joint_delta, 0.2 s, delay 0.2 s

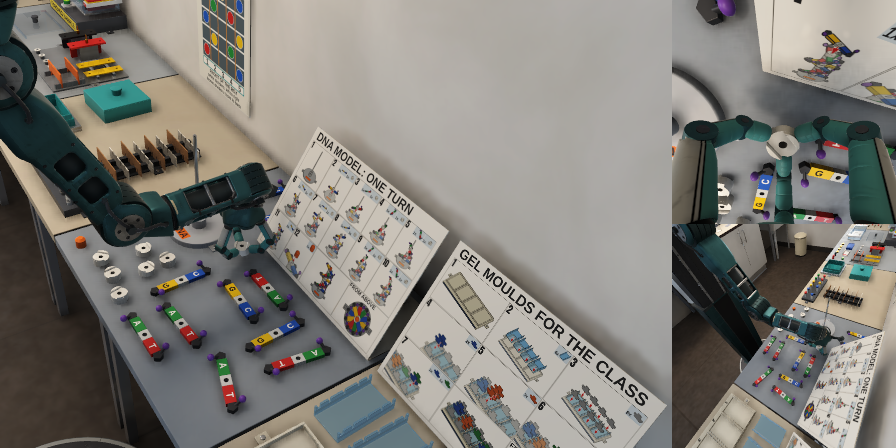R joints -3 20 72 39 -81 103, 507 91 28, 0 0 -100, -22 -98 0, 29, tips 0 -24 136, 19 11 135, -20 11 136. Torso joints 760. Base. Camera -36 -939 1016, 48 63 -61, 83 -56 8

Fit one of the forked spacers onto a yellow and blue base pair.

R500499521498484513485t500502499i497499498m503497498 B500500500
